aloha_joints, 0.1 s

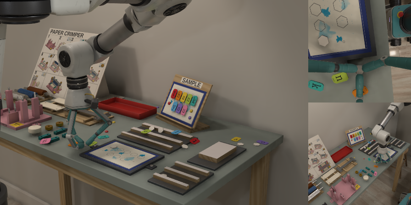R joints 90 1 -121 91 -94 61 129, 383 112 -6, 4 -3 -100, -80 60 -5, 11, tips 0 -11 166, 11 6 167, -11 6 167. Torso joints 451. Base. Camera -344 -830 510, 71 64 -29, 67 -74 0
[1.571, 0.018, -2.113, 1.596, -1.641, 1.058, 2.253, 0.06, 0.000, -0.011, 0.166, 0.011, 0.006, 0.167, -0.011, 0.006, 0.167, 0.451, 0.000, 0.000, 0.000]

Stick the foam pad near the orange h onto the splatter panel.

[1.606, 0.098, -2.117, 1.645, -1.638, 1.034, 1.768, 0.00, 0.000, -0.005, 0.162, 0.004, 0.002, 0.163, -0.004, 0.002, 0.163, 0.451, 0.000, 0.000, 0.000]
